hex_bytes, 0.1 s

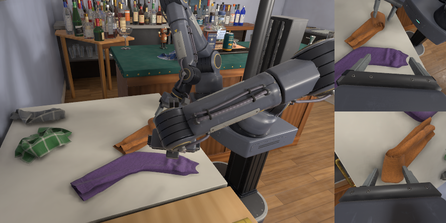R 5 483 763, -42 90 -11, -87 -44 -23, 68. L 37 413 518, 5 74 67, 100 1 -8, 110. Base. Camera 1301, 2 49 87, 100 -4 0

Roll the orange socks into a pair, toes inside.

801813814800800800655800800800800800800000800800800
